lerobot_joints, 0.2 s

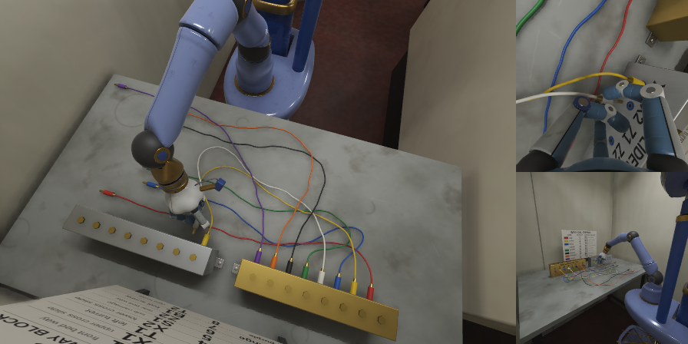R joints -4 31 -12 84 32 53 -20, 648 34 45, 31 30 -90, 95 -9 30, 19, tips 0 27 99, 12 3 131, -13 4 131. Torso joints 398. Base. Camera 701 199 676, -34 -9 -94, -30 96 2
{"j1.pos": -3.6, "j2.pos": 30.7, "j3.pos": -12.1, "j4.pos": 83.8, "j5.pos": 32.5, "j6.pos": 53.2, "j7.pos": -20.3, "grip.pos": 14, "thumb_x.pos": 0.0, "thumb_y.pos": 27.0, "thumb_z.pos": 99.2, "index_x.pos": 11.5, "index_y.pos": 3.4, "index_z.pos": 130.6, "middle_x.pos": -13.5, "middle_y.pos": 3.5, "middle_z.pos": 131.3, "t1.pos": 397.6, "forward.pos": 0.0, "left.pos": 0.0, "turn_left.pos": 0.0}

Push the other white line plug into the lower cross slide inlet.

{"j1.pos": -3.9, "j2.pos": 30.5, "j3.pos": -12.1, "j4.pos": 84.0, "j5.pos": 32.8, "j6.pos": 51.6, "j7.pos": -20.1, "grip.pos": 3, "thumb_x.pos": 0.0, "thumb_y.pos": 27.0, "thumb_z.pos": 99.2, "index_x.pos": 2.5, "index_y.pos": 1.8, "index_z.pos": 123.9, "middle_x.pos": -4.9, "middle_y.pos": 2.8, "middle_z.pos": 127.0, "t1.pos": 397.6, "forward.pos": 0.2, "left.pos": 0.0, "turn_left.pos": 0.0}
